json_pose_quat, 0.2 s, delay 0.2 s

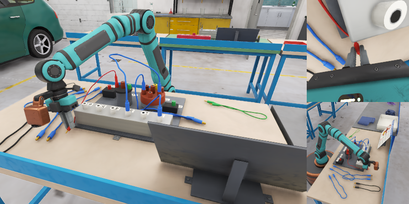R 846 -177 29, 12 22 -97, -9 97 21, 12. Base. Camera 1295 345 485, -81 -29 -50, -34 94 0
{"arm": {"position": [0.846, -0.177, 0.029], "rotation": [0.063, -0.040, 0.991, 0.108], "gripper": 0.012}, "base": [0.000, 0.000, 0.000]}

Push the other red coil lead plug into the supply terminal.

{"arm": {"position": [0.853, -0.181, 0.039], "rotation": [0.106, 0.233, 0.966, 0.049], "gripper": 0.010}}
